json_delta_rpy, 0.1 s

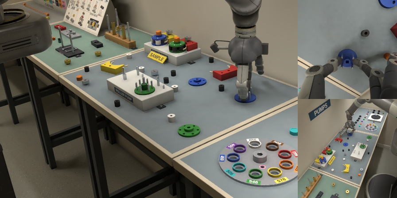R 670 -248 28, 0 0 -100, 80 60 0, 30, tips 0 -28 176, 30 122 159, 0 25 178, -30 125 157. Base. Camera -175 -1113 602, 45 78 -44, 84 -54 -10

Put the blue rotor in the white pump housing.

{"arm": {"grip": 0.15, "thumb": {"thumb_x": 0.0, "thumb_y": 2.1, "thumb_z": 0.0}, "index": {"index_x": 0.0, "index_y": -1.4, "index_z": 1.5}, "middle": {"middle_x": 0.0, "middle_y": -2.7, "middle_z": -0.1}}}
